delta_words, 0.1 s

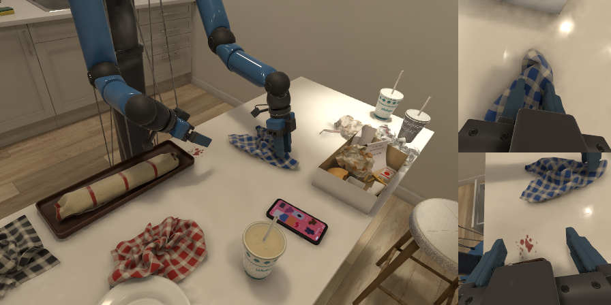R -55 530 739, 56 64 53, 69 0 -72, 94. L 235 594 769, 25 94 -23, -68 -1 -73, 30. Base. Camera 1560, 6 63 78, 100 -9 0

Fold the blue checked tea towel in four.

R right 1 away 1 cw 1 tipleft 1 L up 3 B500500500
